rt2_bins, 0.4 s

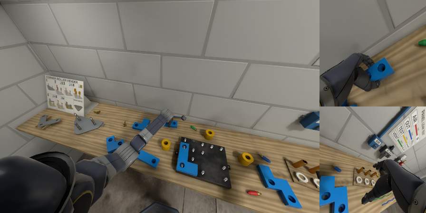R 411 -567 201, 23 -25 -94, 83 -46 32, 96, tips 15 -12 123, 21 106 124, 4 106 125, -13 107 122, -28 104 102. L 656 102 25, 0 0 -100, -99 -11 0, 47, tips 15 -16 125, 23 -78 125, 6 -78 125, -10 -40 61, -21 -39 55. Base. Head 17 42. Camera 114 22 685, 71 21 -67, 29 -96 0

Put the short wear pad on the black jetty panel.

0 128 128 128 128 128 128 0 128 128 128 128 128 128 128 128 128 128 128 128 128 128 128 127 128 159 128 128 128 169 127 134 131 129 123 130 128 124 130 128 127 126 127 127 126 128 128 128 128 128
